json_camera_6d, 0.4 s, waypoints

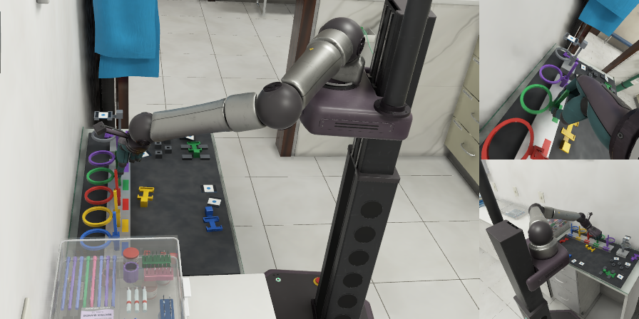R -326 31 1640, -32 82 48, -17 -55 82, 4, tips 15 32 124, 16 57 125, 7 45 63, -11 43 56, -22 42 51. Base. Camera 1812, 9 -84 -54
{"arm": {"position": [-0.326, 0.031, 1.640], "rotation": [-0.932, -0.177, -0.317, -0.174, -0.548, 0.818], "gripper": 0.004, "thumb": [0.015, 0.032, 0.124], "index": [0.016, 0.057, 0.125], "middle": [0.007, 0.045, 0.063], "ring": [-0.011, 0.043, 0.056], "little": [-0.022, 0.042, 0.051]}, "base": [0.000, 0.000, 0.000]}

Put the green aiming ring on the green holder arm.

{"arm": {"position": [-0.326, 0.031, 1.639], "rotation": [-0.934, -0.171, -0.312, -0.174, -0.546, 0.819], "gripper": 0.012, "thumb": [0.015, 0.026, 0.124], "index": [0.015, 0.063, 0.125], "middle": [0.007, 0.045, 0.063], "ring": [-0.011, 0.043, 0.056], "little": [-0.022, 0.041, 0.051]}, "base": [0.000, 0.000, 0.000]}
